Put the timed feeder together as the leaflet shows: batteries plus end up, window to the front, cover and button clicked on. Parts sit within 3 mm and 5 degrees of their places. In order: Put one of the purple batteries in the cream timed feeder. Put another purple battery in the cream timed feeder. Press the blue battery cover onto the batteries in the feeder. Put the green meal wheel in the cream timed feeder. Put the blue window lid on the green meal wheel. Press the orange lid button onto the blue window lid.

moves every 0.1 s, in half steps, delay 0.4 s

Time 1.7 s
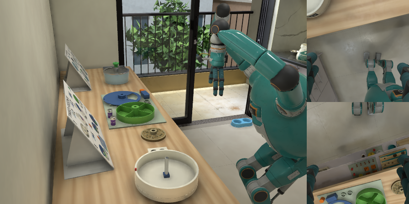C523 R588585614500600499501499400126t500425646i512574647m488574647e602564678 L565596519501600499498501600126t500575645i512426647m488426647e614572476

hold
R500494500 L500494500
R503480499e507480500 L503478499e503480502
R504462500499500502500e510462499 L504460500e508462502
R504448500e511452497 L503448502501500503500e507454504
R502450501e507456495 L500450500e501458505
R500456500e506458494 L500454500e501458505
R498460499e506460497 L498462499e502460504
R497466501e505462499 L498466499e501462503
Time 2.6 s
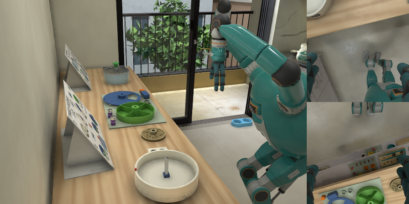C523 R589579614499600499501499400126t500425646i512574647m488574647e603559678 L565589519500600500498500600126t500575645i512426647m488426647e615568477

R496478500e502466504 L497480501498500499500e503466499
R496494500501500498500e500482504 L496496500499500497500
L496504500
hold
hold
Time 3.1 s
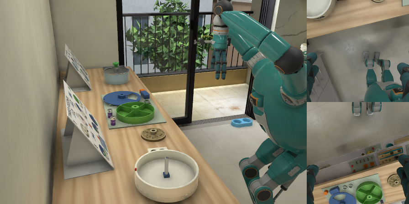C523 R588567614499600499501499400126t500425646i512574647m488574647e605548677 L565578519500600500498500600126t500575645i512426647m488426647e616557478

hold
B501501501
B506504506
R498500499 B515509515
B525516525
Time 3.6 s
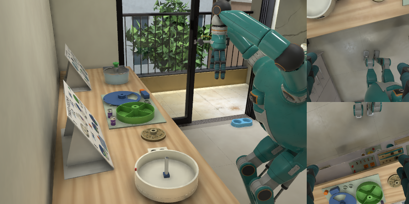C523 R588567614500600500501500400126t500425646i512574647m488574647e605546677 L565579519501600499498501600126t500575645i512426647m488426647e616555478

B534522534
B542527542
B548532548
B551535552
B553536554
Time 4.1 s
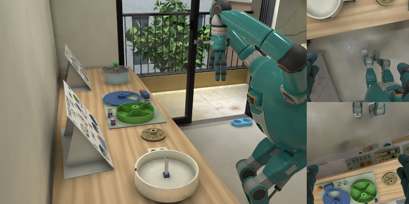C523 R580567605500600499507499400126t500425646i512574647m488574647e595546670 L562578508501600499493501600126t500575645i512426647m488426647e615554471

B554537555
B554537555
B552535553
B548532549
B542528542
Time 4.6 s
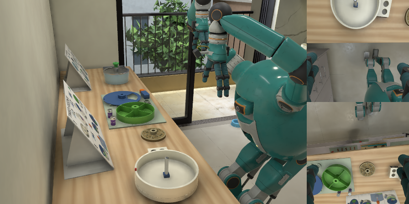C523 R552567566500600500525500403126t500425646i512574647m488574647e557546635 L553578467501600500474501597126t500575645i512426647m488426647e612555443

B534523535
B526517527
B517511518
B508505508
hold
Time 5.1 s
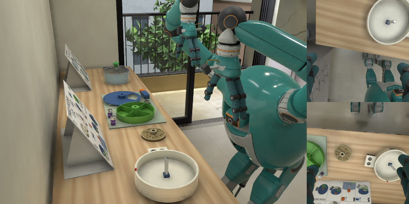C523 R533568524500600500543500409126t500425646i512574647m488574647e525546592 L551579427501600500457500590126t500575645i512426647m488426647e615555414

hold
hold
hold
hold
hold
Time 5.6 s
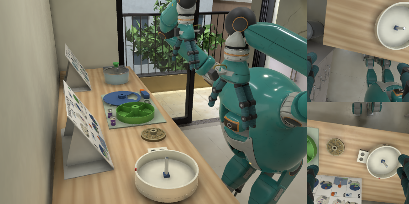C523 R530567514500600500547500411126t500425646i512574647m488574647e517546577 L553578418501600500453501588126t500575645i512426647m488426647e617555405

hold
R481516517t500506500i500494500m500494500 L506512501501484498500
R459536534t500512500i500488500m500488500 L514524499502468497500
R439554550t500511500i500489500m500489500 L516532500502458497500
R425564561t500509499i500490499m500490499 L518532501504452498500
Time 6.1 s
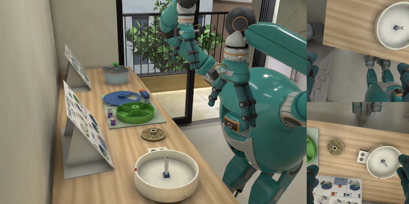C523 R530567514500600499547500411126t500425646i512574647m488574647e517546578 L553578418501600500453501588126t500575645i512426647m488426647e617555405

R420570567500502500500t500507500i500489500m500489500e485552582 L518532501505448496500
R420572567t500506500i500489500m500489500e495550580 L519532499506448497500
R421572568t500506500i500488500m500488500e499550573 L517530498506448497500
R420570567t500507500i500489500m500489500e503550567 L517528498506448497500
R420570567t500507500i500489500m500489500e508546562 L516526500505448499500
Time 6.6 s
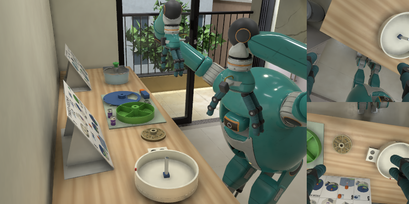C523 R516580525500600499546499411103t500439646i512559647m488559647e512555590 L557585418503600503426501567126t500575645i512426647m488426647e621557403

R419572568502502501500t500508500i500488500m500488500e512540555 L516528500505448499500
R420570567t500508500i500488500m500488500 L516528500505448499500
R420570567t500509500i500488500m500488500 L516528500505448499500
R420570567500502500500t500509500i500489500m500489500 L517528498507448500500
R418570566t500509500i500495500m500495500 L517528498506448501500
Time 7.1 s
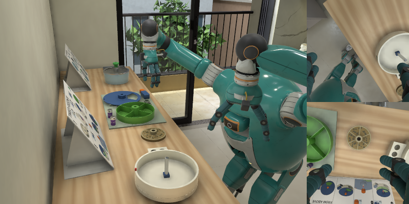C523 R494600544500600499545499411076t500449646i512542647m488542647e512568609 L562593419502600509403500524126t500575645i512426647m488426647e628561400

R418572566t500512500i500495500m500495500 L517528498506448501500e535532488
R418572566t500512500 L519528499506448501500
R418570566t500503499i500496499m500496499 L519530499505448503500
R420570567501502503500t500510497i500490497m500490497 L518530501505448503500
R420570567t500503499i500498499m500498499 L521532500505448503500
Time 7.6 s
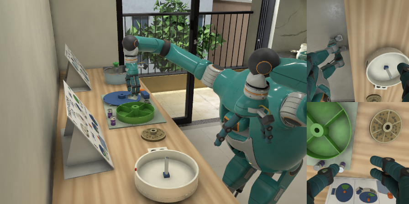C523 R472619562501600500544499410049t500462646i512528647m488528647e515577620 L566601419496599514403500475126t500575645i512426647m488426647e637566397

R422570563t500511498i500495499m500495499e482514483 L521532500505448503500
R433558551t500500501i500505501m500505501 L519530499505454503500
R448542537 L516528500503464502500
R473524519i500505501m500505501 L511516502501480503500
Rt500498501
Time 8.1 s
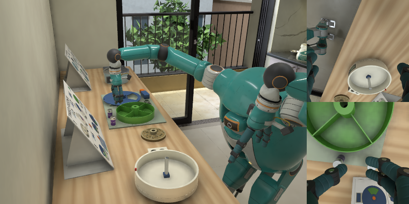C523 R450638581501600500543500410030t500474644i512521645m488521645e513583621 L571610419486598515426500432126t500575645i512426647m488426647e648574396

R498498499 L500500500500500500500
hold
hold
R497510501
R495522504
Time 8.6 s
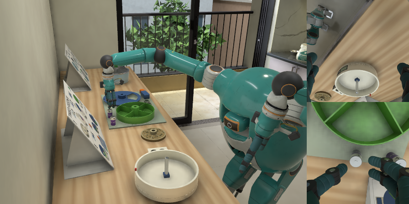C523 R441646588500600500543500410034t500474645i512525646m488525646e510586617 L574614419481597513443500418126t500575645i512426647m488426647e655578396

R494530506
R498532503
R499530502
R500526500
hold
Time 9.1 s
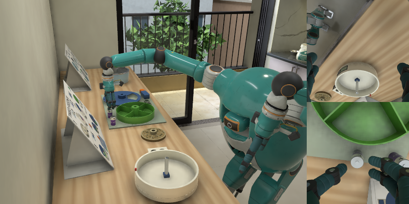C523 R440649589500600500543500410035t500473646i512525646m488525646e509586617 L574614419481597513443500418126t500575645i512426647m488426647e655578396

hold
R500500500
Rt500505500i500496501m500496501
hold
Rt500505500i500495500m500495500
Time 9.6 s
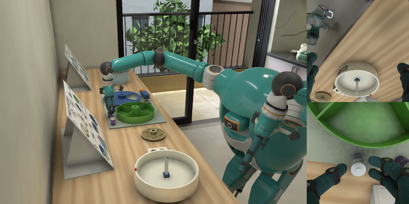C523 R440655589500600500543500410035t500473646i512525646m488525646e509589616 L574614419481597513443500418126t500575645i512426647m488426647e655578396

Rt500505500i500494500m500494500
Rt500505500i500494500m500494500
Rt500505500i500494500m500494500
Rt500500499i500499500m500494500
Rt500502499i500498499m500498499
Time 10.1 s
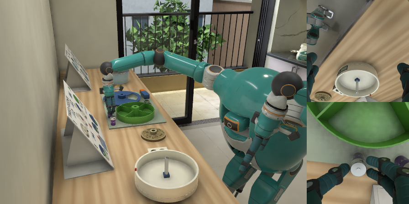C523 R440655589500600500543500410025t500479646i512521647m488521647e509589617 L574614419481597513443500418126t500575645i512426647m488426647e655578396

Rt500508497i500494498m500496498
Rt500513496i500491497m500493497
Rt500511496i500492497
hold
Ri500491497
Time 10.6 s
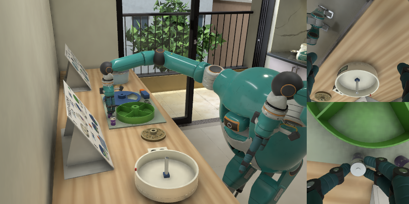C523 R440655589500600500543500410020t500480646i512518647m488516647e509589617 L574614419481597513443500418126t500575645i512426647m488426647e655578396

hold
Rt500510496m500492497
R500484500
R500456500t500511496
R512436484500494500500i500490497
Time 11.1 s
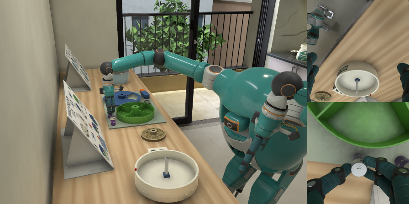C523 R440655589500600500543500410017t500482645i512517647m488516647e509589617 L574614419481597513443500418126t500575645i512426647m488426647e655578396

R533430452500482500500m500491497
R550442425500470500500t500512496
R560464408500464500500t500513495i500489496m500490496e504480498
R567484400501460498500
R570496395499458497500
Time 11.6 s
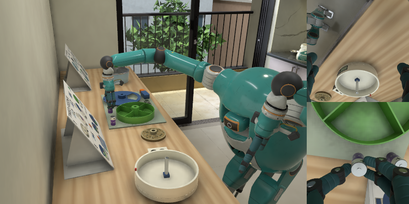C523 R442646586500600500546500411017t500482645i512517647m488516647e510586617 L574614419482597513443500418126t500575645i512426647m488426647e655578396

R570502395498456499500
R569502397498454499500
R569502397499454497500e481490461
R569504397499454497500
R569502397500454500500
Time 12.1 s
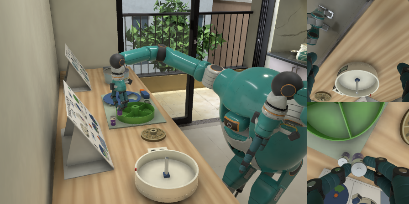C523 R459639560500600500575501433017t500482645i512517647m488515646e510582616 L574614419482597513443500418126t500575645i512426647m488426647e655578396

R569502397500454500500
R569502397498454499500
R569504397498456499500e477496420
R568504399498460499500e481494413
R568502399498462499500e485498410
